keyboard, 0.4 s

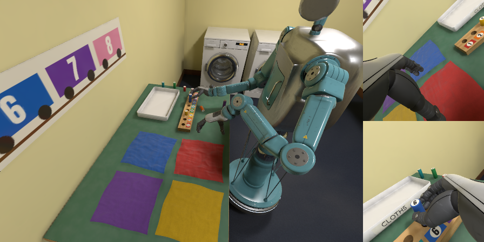R 77 743 1123, -85 45 -28, -32 -1 95, 17, tips 16 32 125, 21 64 125, 5 64 125. L 151 625 639, 0 100 0, 98 0 -20, 96, tips 15 12 123, 21 -106 124, 4 -106 125. Base. Camera 818, 0 66 75, 100 -1 0

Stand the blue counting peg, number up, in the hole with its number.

R> f10 x15
